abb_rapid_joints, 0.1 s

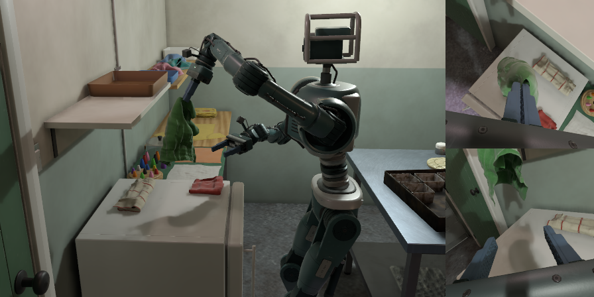R joints 21 43 -52 138 -3 -43 46, 411 -29 220, 75 63 -19, 64 -77 0, 72. L joints 124 19 -92 84 90 -103 88, 519 99 457, 46 24 -86, 46 -89 0, 2. Torso joints 470. Base. Camera 291 1581 773, 6 -95 -32, -100 -7 0
T_ROB_R: MoveAbsJ [20.7,42.8,-52.3,138.4,-3.2,-42.5,46.1], vmax, fine, tool0;
T_ROB_R: g_MoveTo 71.8;
T_ROB_L: MoveAbsJ [124.4,19.3,-92.3,84.3,89.9,-102.7,88.2], vmax, fine, tool0;
T_ROB_L: g_MoveTo 1.9;
Set_torso [469.6];
Set_base [0.0,0.0,0.0];

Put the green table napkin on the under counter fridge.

T_ROB_R: MoveAbsJ [17.6,38.4,-51.8,137.9,-10.1,-44.3,46.9], vmax, fine, tool0;
T_ROB_R: g_MoveTo 70.3;
T_ROB_L: MoveAbsJ [126.4,15.3,-95.4,79.0,91.5,-103.4,91.0], vmax, fine, tool0;
T_ROB_L: g_MoveTo 0.0;
